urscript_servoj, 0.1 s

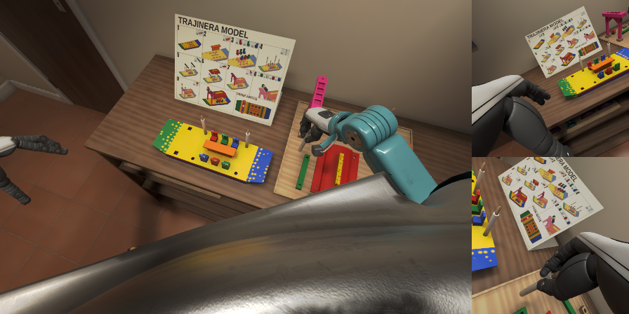R joints -19 29 4 133 17 -72 21, 342 -314 165, 4 0 -100, 100 -6 4, 4, tips 16 37 124, 21 56 125, 4 56 126. L joints 2 53 8 113 83 -77 -11, 375 326 263, -16 -25 -96, -84 54 0, 96, tips 15 12 123, 21 -106 124, 4 -106 125. Torso joints 464. Base. Head -17 63. Camera 87 -19 680, 43 -13 -89, -30 -96 0
servoj([-0.3328, 0.5131, 0.0760, 2.3238, 0.2902, -1.2510, 0.3678]) # right
rq_move(245) # right
set_thumb([0.016, 0.037, 0.124]) # right
set_index([0.021, 0.056, 0.125]) # right
set_middle([0.004, 0.056, 0.126]) # right
servoj([0.0277, 0.9333, 0.1453, 1.9651, 1.4455, -1.3507, -0.2001]) # left
rq_move(0) # left
set_thumb([0.015, 0.012, 0.123]) # left
set_index([0.021, -0.106, 0.124]) # left
set_middle([0.004, -0.106, 0.125]) # left
set_torso([0.464])
set_base([0.000, 0.000, 0.0000])
set_head([-0.3005, 1.0991])

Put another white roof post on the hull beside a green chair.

servoj([-0.2643, 0.4261, -0.1036, 2.3516, 0.1376, -1.3188, 0.3864]) # right
rq_move(255) # right
set_thumb([0.014, 0.042, 0.123]) # right
set_middle([0.005, 0.052, 0.124]) # right
servoj([0.0277, 0.9329, 0.1455, 1.9642, 1.4461, -1.3505, -0.2009]) # left
set_head([-0.2985, 1.0964])
